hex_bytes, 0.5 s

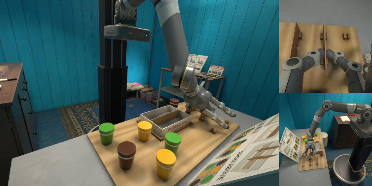R 344 282 573, 63 69 35, 56 -9 -83, 0, tips 0 -13 175, 30 110 169, 0 9 177, -30 110 168. Base. Camera 341, 3 34 94, 100 -8 0

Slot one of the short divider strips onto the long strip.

8F977D4A85BD79CA29FFF8008008008007AD826800800800800794843800800800
